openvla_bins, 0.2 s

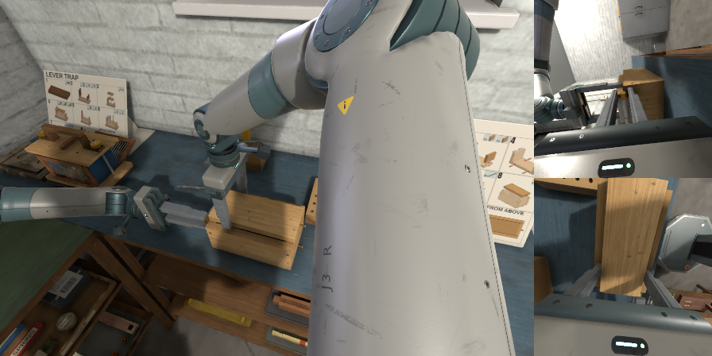R -81 75 676, 4 70 71, -32 68 -66, 94. L -162 106 670, 96 17 -23, 4 71 70, 24. Base. Camera 636, -4 -71 -70

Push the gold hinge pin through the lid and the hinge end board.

128 128 128 128 128 129 224 128 128 128 128 128 128 49 128 128 128
